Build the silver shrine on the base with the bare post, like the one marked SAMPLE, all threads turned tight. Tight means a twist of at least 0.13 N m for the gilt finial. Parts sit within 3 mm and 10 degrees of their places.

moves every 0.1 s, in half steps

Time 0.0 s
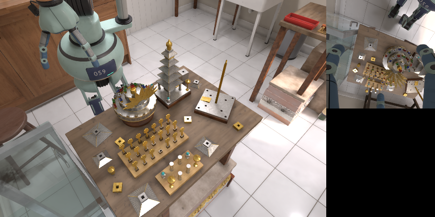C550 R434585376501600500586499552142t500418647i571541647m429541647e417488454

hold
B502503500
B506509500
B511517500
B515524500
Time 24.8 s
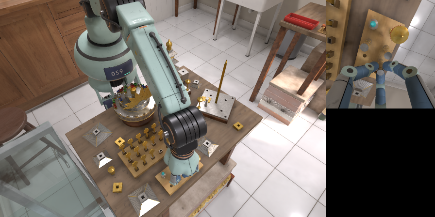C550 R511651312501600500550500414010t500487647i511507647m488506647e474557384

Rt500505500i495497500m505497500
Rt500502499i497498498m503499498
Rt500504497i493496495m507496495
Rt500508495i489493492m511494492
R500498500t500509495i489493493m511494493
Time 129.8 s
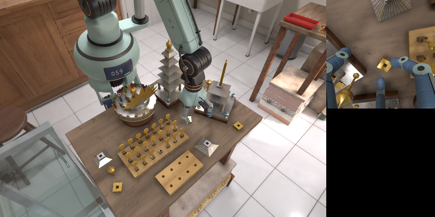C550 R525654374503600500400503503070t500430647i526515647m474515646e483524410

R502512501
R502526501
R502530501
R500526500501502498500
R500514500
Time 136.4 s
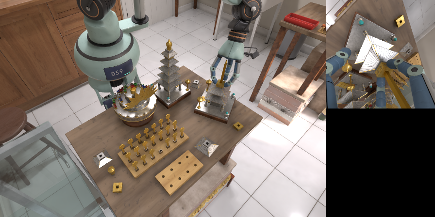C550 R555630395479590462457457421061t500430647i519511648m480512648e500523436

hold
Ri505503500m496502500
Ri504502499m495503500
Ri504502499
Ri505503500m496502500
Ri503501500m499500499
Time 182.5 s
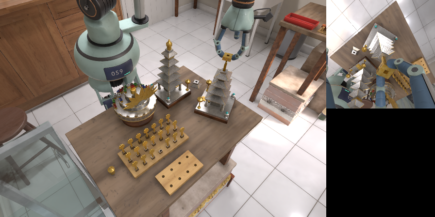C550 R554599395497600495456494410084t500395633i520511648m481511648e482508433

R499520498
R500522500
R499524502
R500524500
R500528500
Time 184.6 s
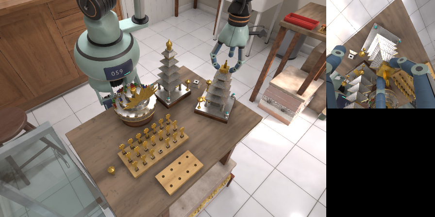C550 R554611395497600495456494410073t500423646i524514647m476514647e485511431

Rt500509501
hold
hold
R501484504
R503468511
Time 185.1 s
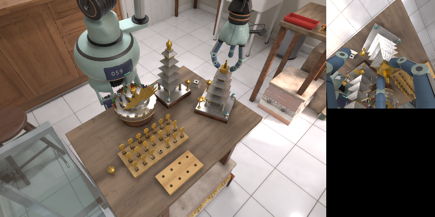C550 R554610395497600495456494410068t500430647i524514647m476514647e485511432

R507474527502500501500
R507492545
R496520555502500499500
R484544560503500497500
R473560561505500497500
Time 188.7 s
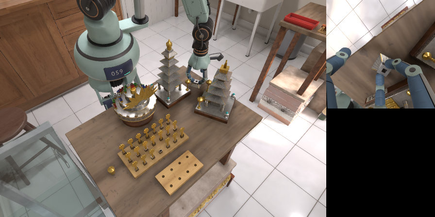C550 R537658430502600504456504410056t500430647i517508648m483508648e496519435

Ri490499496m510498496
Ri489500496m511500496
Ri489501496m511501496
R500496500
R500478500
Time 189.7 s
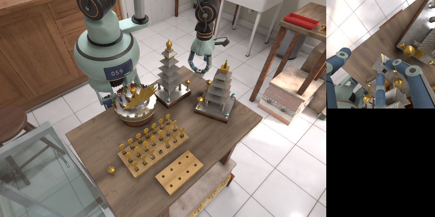C550 R539635424502600503456504410056t500430647i517510648m483509648e484508438

R511400457
R514400456
R515402452499502502500
R518404449
R523408446
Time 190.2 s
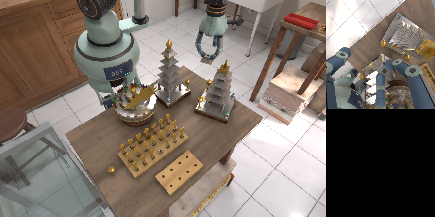C550 R543608412501600503455503411056t500430647i517510648m483509648e473501439

R527414443
R535428439500500500500
R542448437
R542476445500498500500
R534498459501498498500
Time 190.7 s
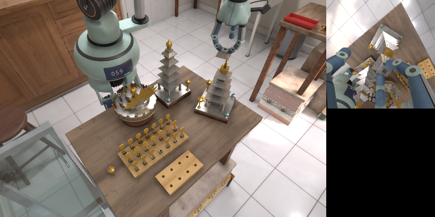C550 R551593397501600503456504410056t500430647i517510648m483509648e477505434

R520502478
hold
R500500500
hold
R500502500
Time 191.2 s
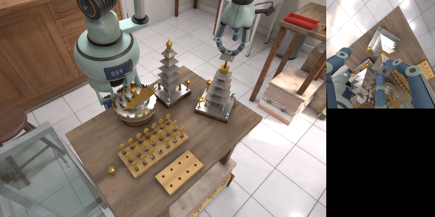C550 R554594394502600503456504410056t500430647i517510648m483509648e479507432

R500510500500498500500
R500518500499496502500
R500524500
R500528500
R500528500
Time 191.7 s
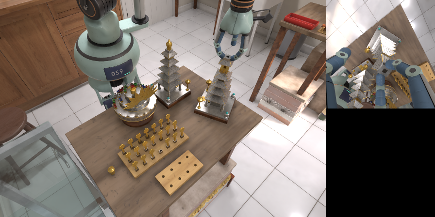C550 R554599394501600503458504409056t500430647i517510648m483509648e481508431

R500526500
R500526500
R500522500
R498514499
hold
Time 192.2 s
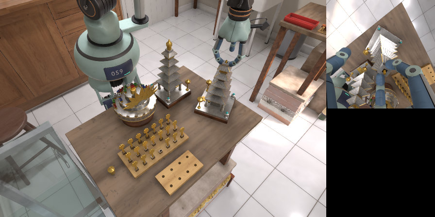C550 R554605394502600503458503409056t500430647i517510648m483509648e482510430

R500502500
hold
Rt500510501i504502500m496502500
Rt500515502
Rt500515501i504502499m496502499
Rt500515501i504502500m496503500
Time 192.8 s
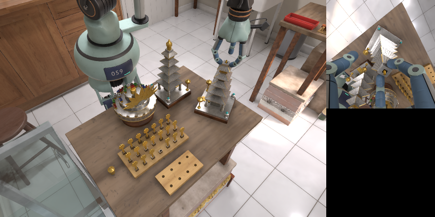C550 R554605394501600503458503409052t500444648i520511648m480511648e482510430

Rt500515500i503502500m497502500
Rt500513499i502501500m498502500
Rt500509498m499501499
Rt500505498
Ri500500499
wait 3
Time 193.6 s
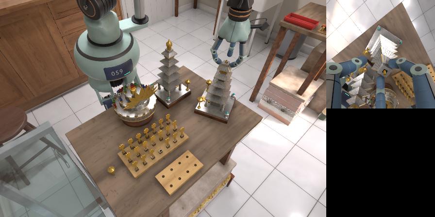C550 R554605394501600503458503409044t500462646i522513647m477513647e482510430

R500482500
R500468500
R500476500
hold
R500500500
hold
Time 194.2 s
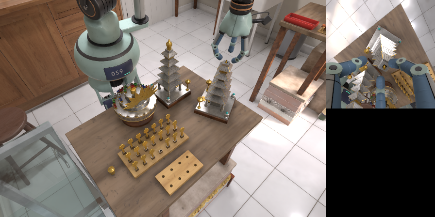C550 R554601394501600503458504409044t500462646i522513646m477513647e481509431

Rt500507501i499499500m502499500
Rt500506501
Rt500507500
Rt500508499
hold
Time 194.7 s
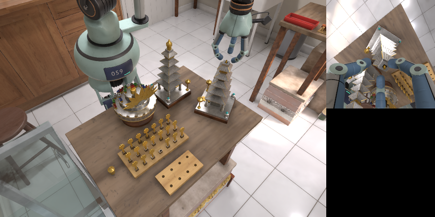C550 R554601394501600503458504409035t500472647i521512646m479512647e481509431

hold
Rt500502500
hold
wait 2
R479494484500496500500
R455492467499492498500
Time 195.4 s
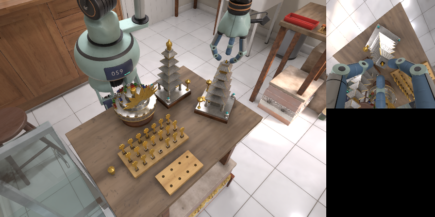C550 R551600392502600503460503409033t500475646i521512646m479512647e480508431

R435500456499488498500
R423510448500484500500
R420518444500484500500
R417522439500484500500
R417522439498484501500
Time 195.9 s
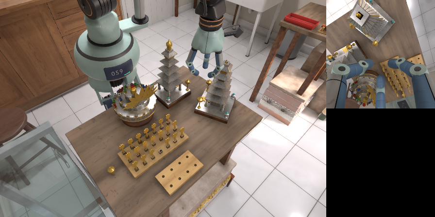C550 R532603379503600503472504404033t500475646i521512646m479512647e470504427

R415522438498484501500
R416524441498484499500
R417526439498484499500
R419526439499484502500
R417528437499482502500
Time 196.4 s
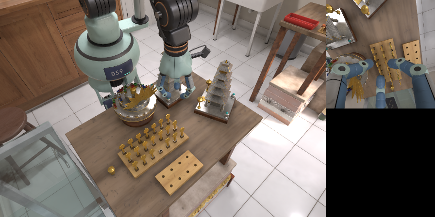C550 R507611360503600502488503401033t500475646i521512646m479512647e463504421

R419528439498482501500
R417530439498484499500
R419530439498484499500
R419530439498484501500
R421534440498484501500
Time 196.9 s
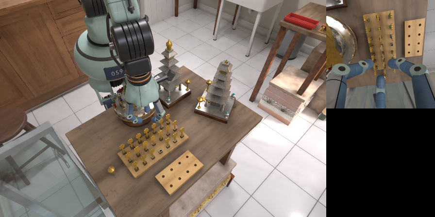C550 R485619343503600501504501400033t500475646i521512646m479512647e457509411

R423538440498482501500
R423542440498482501500
R424546445498482501500
R427554448498480501500
R433562449499480502500
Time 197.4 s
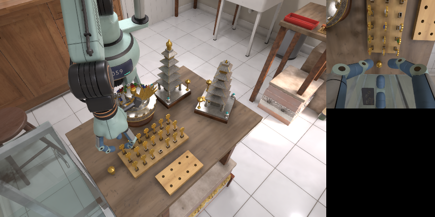C550 R466631328502600501521500402033t500476646i521512646m479512647e450518397

R445568458499482504500
R455568467497484503500
R467562477498488501500
R481552487499492502500
R491530494
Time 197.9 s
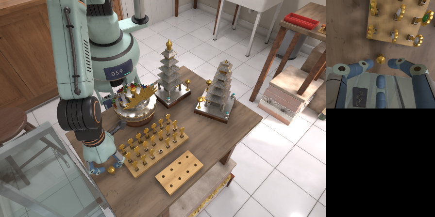C550 R454649320500600501534501406033t500476646i521512646m479512647e446531387

hold
hold
hold
R502520501
R502538501
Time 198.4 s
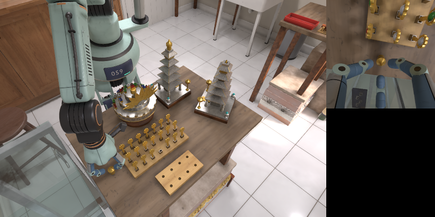C550 R454652320500600500534500406033t500476646i521512646m479512647e447533386

R502544501
R500536500
R500522500
hold
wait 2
Rt500505500i496498500m504498500
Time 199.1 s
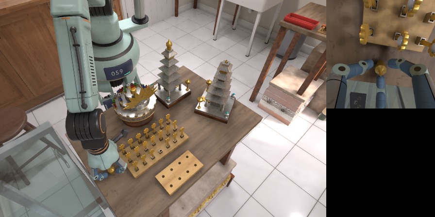C550 R454658320500600500534500406033t500476646i521512646m479512647e447537383

hold
Rt500505500i496498500m504498500
Rt500505500i496498500m504497500
Rt500505500i496498500m504497500
Rt500505500i496498500m504497500
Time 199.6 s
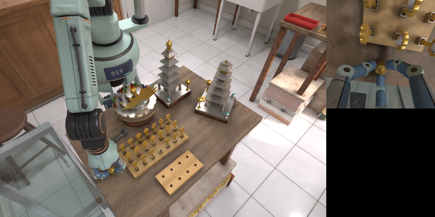C550 R454658320500600500534500406021t500483647i516509647m484509647e447537383

Rt500502499i498499499m503498499
Rt500505497i493496496m507496496
Rt500508495i488493493m512493493
Rt500509495i488493493m513493492
R500488500498498499500m512493493
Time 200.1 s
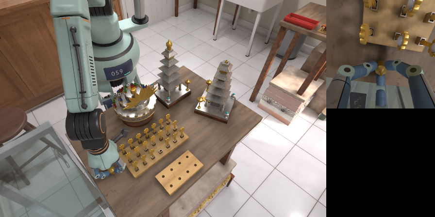C550 R454658320500600500534500406018t500484646i515509646m485509646e447537383

R500468500t500509496
R505446503501492498500
R511432507502482499500
R518424511501474498500
R525422515501468496500
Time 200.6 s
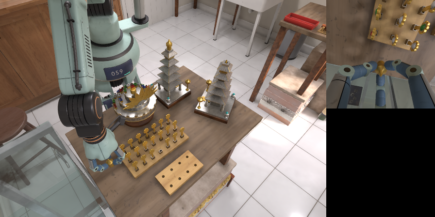C550 R457643321501600500545499411018t500484646i515508646m485508646e447528389

R534428521501464496500
R540438527501462498500
R547444533501462498500
R552450537501462498500
R556456540500462500500
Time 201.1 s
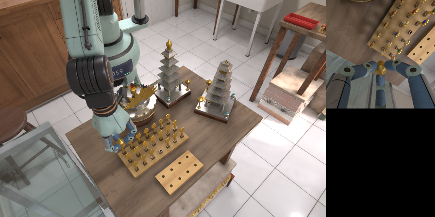C550 R468626329504600500573497432018t500484646i515508646m485508646e450516400

R561460543500462500500
R562464545500462500500
R566466547500462500500
R568470549500462500500
R569472551500462500500
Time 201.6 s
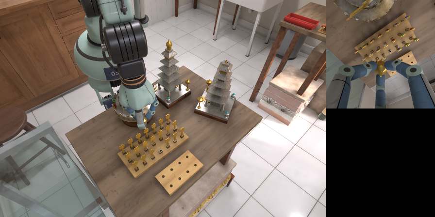C550 R486616342503600500593497463018t500484646i515508646m485508646e456509410

R569472551500462500500
R571472552500464500500
R573474552500462500500
R571474552500462500500
R569476551500464500500
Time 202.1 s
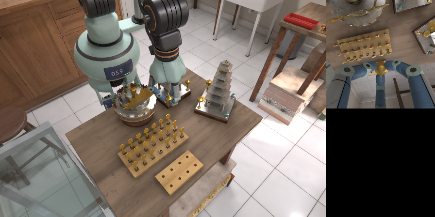C550 R505609357502600500600498498018t500484646i515508646m485508646e461505419

R571476552500464500500
R574476555500462500500
R572476554500462500500
R573476552500462500500
R573478552500462500500
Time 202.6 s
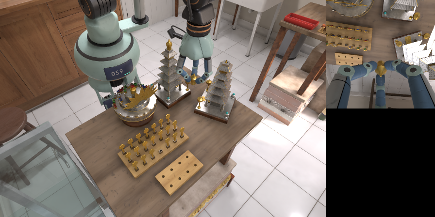C550 R525602371501600500594499534018t500484646i515508646m485508646e467503426

R573478552500462500500
R572478554500462500500
R574478555500462500500
R574480555502462501500
R566488548502466501500
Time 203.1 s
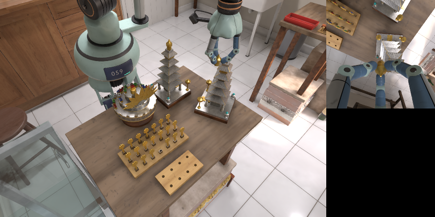C550 R545596387500600500576500565018t500484646i515508646m485508646e476506430

R554496539500474500500
R537500526501460498500
R516502510501432498500
R502500501500412500500
R498500499500406500500
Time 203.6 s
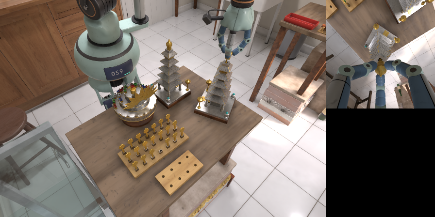C550 R553596393500600500533500594018t500484646i515508646m485508646e480508432

R500500500500404500500
R500500500500404500500
R500500500500404500500
R498500499500406500500
R498500499500426500500
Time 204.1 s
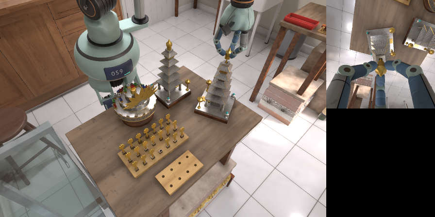C550 R553596393500600500447500585018t500484646i515508646m485508646e480508432

R500500500500462500500
hold
hold
Ri490493495
R500504500
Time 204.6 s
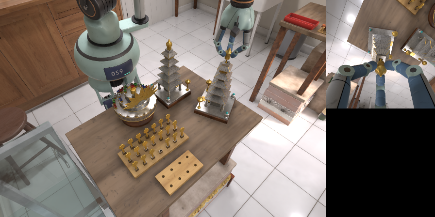C550 R553596393500600500433500574018t500484646i515508646m485508646e480508432

R501510498
R501516498
R501518498502500501500
R500512500
R500506500
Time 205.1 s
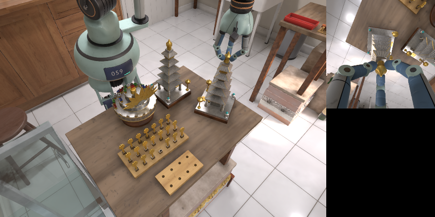C550 R553599392500600501433499574018t500484646i515508646m485509646e481509431

hold
hold
R500502500500546500500
R500500500500592500500i488494494m511493494
R500500500500608500500
R502502501500608500500
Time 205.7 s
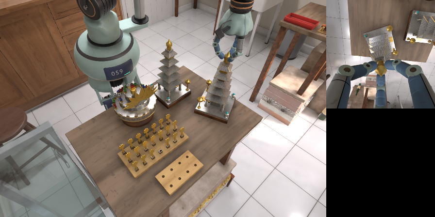C550 R553599392501600501481499598018t500484646i516508646m486509646e481508431

R502502501500608500500
R502500501500608500500
R502502501500610500500
R502502501500610500500
R502502501500608500500
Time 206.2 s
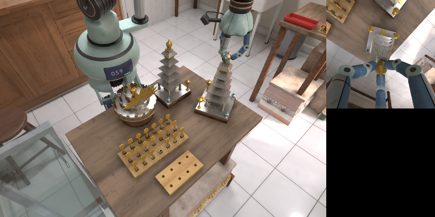C550 R553599392501600500574499567018t500484646i516508646m486509646e481508431

R502502501502608501500
R502502501502608501500
R502502501500608500500
R502502501500608500500i488496494m510492494
R502502501500608500500
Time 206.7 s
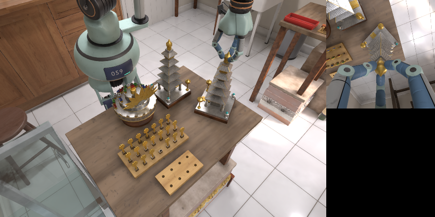C550 R553599392501600501598500481018t500484646i515508646m485508646e481508431

R502502501500608500500
R502500499500608500500
R502500499500606500500
R502502499500608500500
R502502499500610500500
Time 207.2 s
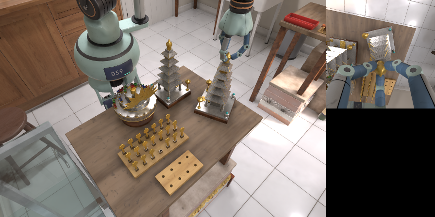C550 R553599392500600501527501404018t500484646i514508645m484508646e481509431

R502500499500610500500
R501500498500608500500i490495495m512494494
R500502500500608500500
R500502500500610500500
R501500498500608500500
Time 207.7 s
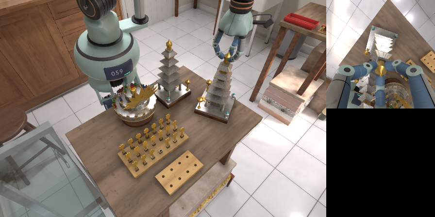C550 R553599392501600501431501428018t500484646i515509646m485508646e481509431

R501500498499606502500
R500502500499608502500
R500502500500608500500
R500500500500602500500
R500500500500562500500
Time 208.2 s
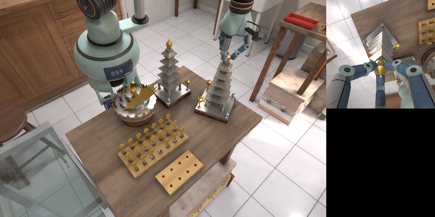C550 R553599392501600501402500520018t500484646i515509646m485509646e481509431

R500502500500520500500
hold
hold
R500500500499496502500t500505498i495497498m506496497
R500500500499492502500t500499500i499500500m501500500
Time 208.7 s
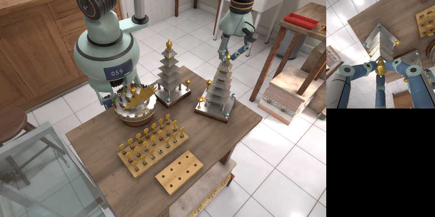C550 R553599392500600501404500527018t500484646i515509646m485508646e481509431

R500502500500490500500t500498500i502501500m498501500
R500502500500482500500t500496500i503502500m497502500
R500500500500446500500
R502500501501410498500i501501500
R500500500501396498500t500498500i501500500m499501500
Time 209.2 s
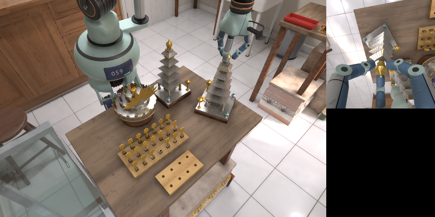C550 R553600392500600501401500487026t500480646i518511646m481510646e481509431

R500500500500390500500i501500500
R500500500500390500500m499501500
R500500500500392500500t500499500i501501500
R500500500501390498500
R500500500501392498500
